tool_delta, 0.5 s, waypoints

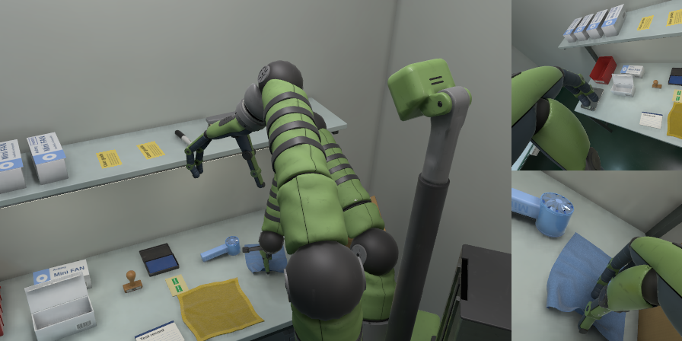R 55 1260 1381, 8 99 8, -8 -7 99, 14, tips 17 19 147, 15 64 144, 6 33 78. L -49 575 895, 0 100 0, 94 0 -34, 118, tips 15 27 141, 23 -110 144, 6 -110 144. Camera 1283, 1 53 85, 100 -1 0

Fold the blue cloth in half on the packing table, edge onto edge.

R498514468513498501501t498499500i500499500m501500502 L500500500500500500500
